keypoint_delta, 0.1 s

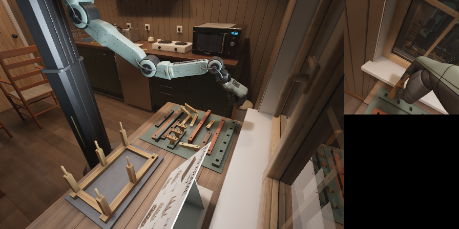R 349 478 774, 12 98 13, 86 -4 -50, 5, tips 19 38 148, 21 71 150, 9 54 76, -13 47 70. Base. Camera 594, -1 57 82, 100 2 0

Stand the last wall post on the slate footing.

R467488480503500498494501503t502519494i503482493m500500500r500501500 B500500500
